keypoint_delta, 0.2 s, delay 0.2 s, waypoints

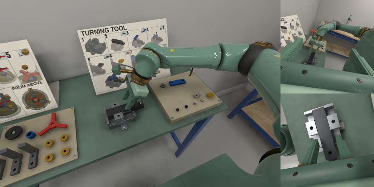R -54 426 314, -41 90 -13, -30 0 95, 40. L -335 134 154, 91 7 41, 41 -12 -90, 110. Base. Head -21 50. Camera 489, 0 76 64, 100 0 0

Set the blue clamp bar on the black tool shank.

R565493523468499534515499548 L501499500500501500500501500 B500500500
